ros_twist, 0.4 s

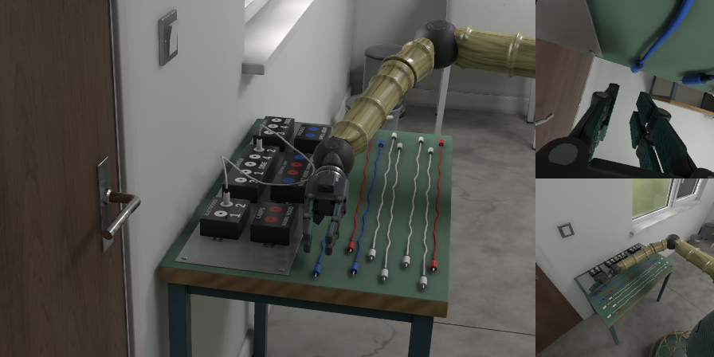R 819 173 67, 12 94 -31, -99 12 -1, 28. Camera 845 1581 802, 5 -91 -40, -100 -6 2

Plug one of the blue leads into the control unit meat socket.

twist: {linear: {x: -0.003, y: 0.000, z: -0.033}, angular: {x: 0.00, y: 0.00, z: 0.00}}
gripper: {position: 0.020}
